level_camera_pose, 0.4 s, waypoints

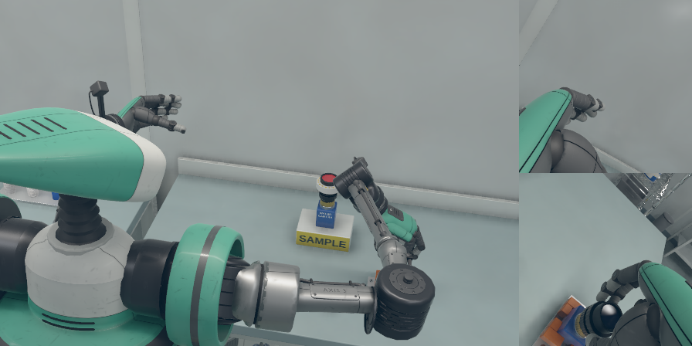R 303 1011 1169, 1 100 0, 100 -1 -8, 38, tips 16 20 124, 24 72 125, 6 74 125, -10 41 61, -21 40 55. L -161 752 1302, 96 20 17, 17 1 -98, 96, tips 15 12 123, 21 -106 124, 4 -106 125, -13 -107 122, -28 -104 102. Base. Camera 1126, 1 57 82, 100 -1 0
R576753542501600500600499492038t500500500i500500500m500500500r500500500l500500500 L460688576596520517517501402096t500500500i500500500m500500500r500500500l500500500 B500500500

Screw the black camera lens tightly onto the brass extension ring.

R576752542501600499570500571050t500494500i500507500m500506500l500500501 L460688575596520517518500402096
